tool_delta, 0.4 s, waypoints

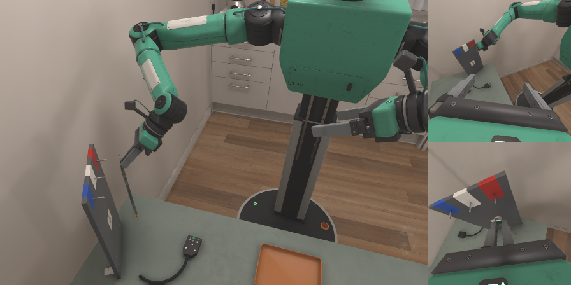R -258 590 610, -66 68 -33, -22 24 95, 11. L 239 347 472, -68 52 51, 68 19 71, 110. Camera 924, 0 65 76, 100 0 0

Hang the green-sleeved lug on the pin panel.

R514498518500500500489 L500500500500500500500
